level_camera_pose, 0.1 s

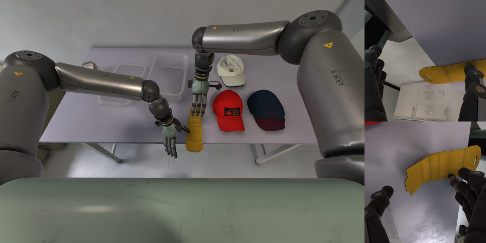R 77 564 417, -5 95 -30, -5 -30 -95, 103, tips 0 -62 145, 23 58 147, 0 59 147, -23 59 147. L -10 641 252, 34 90 -26, 54 4 84, 126, tips 0 75 145, 23 -74 147, 0 -74 147, -23 -74 147. Base. Head 0 60. Camera 1414, 0 87 50, 100 0 0
R519641354495595470495470405103t500500500i500500500m500500500r500500500 L498660313534590474554504584126t500500500i500500500m500500500r500500500 B500500500 E500500

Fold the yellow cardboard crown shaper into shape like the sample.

R520641354497594467493466406099t500501500i500499500m500499500r500499500 L498662313534590474554504584126
